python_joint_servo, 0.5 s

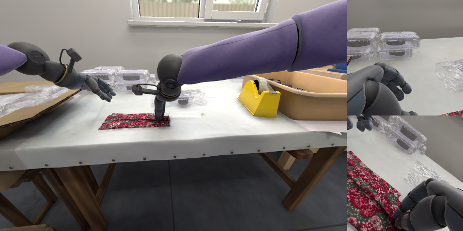R joints 88 8 -99 68 41 -56 81, 661 2 778, 6 12 -99, 100 1 6, 0, tips 17 34 107, 26 42 107, 7 42 107. L joints 75 33 -66 65 75 -39 44, 723 181 837, 5 -62 -78, -99 -11 3, 30, tips 16 -18 105, 26 -63 106, 7 -63 106. Torso joints 246. Head -6 27. Camera 263 -8 989, 88 -9 -47, -10 -100 0
right.servo_j([1.530, 0.140, -1.725, 1.193, 0.724, -0.969, 1.420])
right.gripper.move(0.000)
right.move_thumb(0.017, 0.034, 0.107)
right.move_index(0.026, 0.042, 0.107)
right.move_middle(0.007, 0.042, 0.107)
left.servo_j([1.303, 0.572, -1.148, 1.129, 1.301, -0.686, 0.767])
left.gripper.move(0.030)
left.move_thumb(0.016, -0.018, 0.105)
left.move_index(0.026, -0.063, 0.106)
left.move_middle(0.007, -0.063, 0.106)
torso.move(0.246)
head.move(-0.098, 0.480)

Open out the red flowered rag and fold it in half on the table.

right.servo_j([1.528, 0.132, -1.722, 1.168, 0.733, -0.958, 1.403])
right.move_thumb(0.022, 0.071, 0.086)
right.move_index(0.026, 0.018, 0.091)
right.move_middle(0.007, 0.028, 0.100)
left.servo_j([1.303, 0.572, -1.148, 1.127, 1.302, -0.686, 0.766])
left.move_thumb(0.016, -0.018, 0.106)
